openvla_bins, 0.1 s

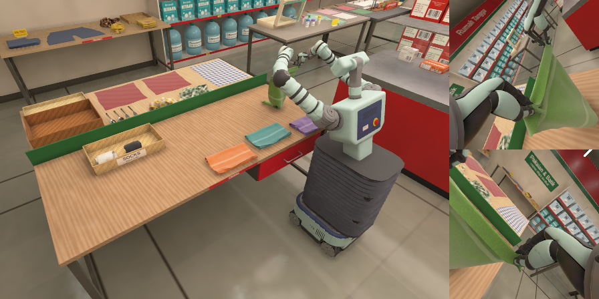R 518 -593 1888, -13 65 75, -61 -65 46, 1, tips 13 31 105, 19 44 106, 7 45 106. L 360 -521 1784, -12 65 75, -9 75 -66, 0, tips 14 -31 105, 18 -41 105, 5 -42 105. Base. Camera 1814, 0 -77 -64

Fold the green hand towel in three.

128 125 125 128 128 128 0 128 128 128 128 128 128 128 128 128 128 125 126 130 127 128 0 128 128 128 128 128 128 128 128 128 128 128 128
